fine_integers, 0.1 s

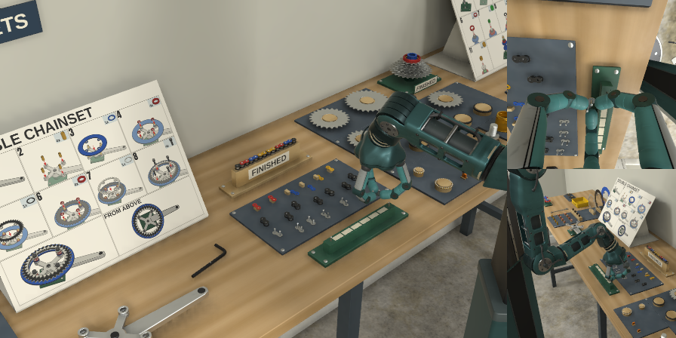R 278 233 40, 0 -1 -100, -96 -29 0, 12, tips 0 -14 136, 13 7 136, -13 7 136. Base. Camera -808 364 843, 82 9 -56, 9 -100 -3
27785,23251,4032,25203,-18654,25,1211,0,-1403,13596,1259,727,13591,-1255,725,13589,0,0,0

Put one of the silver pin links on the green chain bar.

26163,22313,3926,27997,-14269,-50,808,0,-1214,13518,977,537,13427,-971,634,13427,-33,0,-5
